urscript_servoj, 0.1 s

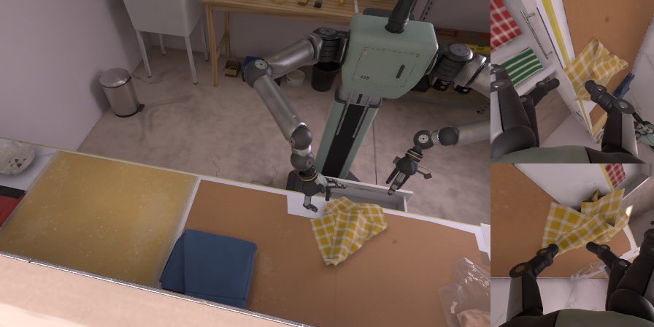R joints 96 42 -105 91 -54 17 4, 605 -140 989, 8 45 -89, -77 60 23, 44, tips 0 -32 145, 23 102 129, 0 30 146, -23 103 129. L joints 83 61 -125 140 -12 -54 -79, 433 146 921, 60 -28 -75, 69 -29 66, 40, tips 0 30 145, 23 -100 132, 0 -28 146, -23 -101 131. Torso joints 787. Base. Camera 1230 -285 1979, -59 -14 -79, -23 97 1
servoj([1.6743, 0.7362, -1.8410, 1.5805, -0.9474, 0.3029, 0.0635]) # right
rq_move(165) # right
set_thumb([0.000, -0.032, 0.145]) # right
set_index([0.023, 0.102, 0.129]) # right
set_middle([0.000, 0.030, 0.146]) # right
set_ring([-0.023, 0.103, 0.129]) # right
servoj([1.4412, 1.0707, -2.1736, 2.4375, -0.2143, -0.9423, -1.3723]) # left
rq_move(173) # left
set_thumb([0.000, 0.030, 0.145]) # left
set_index([0.023, -0.100, 0.132]) # left
set_middle([0.000, -0.028, 0.146]) # left
set_ring([-0.023, -0.101, 0.131]) # left
set_torso([0.787])
set_base([0.000, 0.000, 0.0000])

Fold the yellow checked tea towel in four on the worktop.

servoj([1.6537, 0.7841, -1.8098, 1.6401, -0.9570, 0.3040, 0.1855]) # right
set_ring([-0.023, 0.102, 0.129]) # right
servoj([1.3580, 1.1245, -2.1541, 2.4285, -0.0616, -0.9023, -1.6003]) # left
rq_move(174) # left
set_index([0.023, -0.103, 0.128]) # left
set_ring([-0.023, -0.103, 0.129]) # left
set_base([0.000, 0.000, -0.0001])
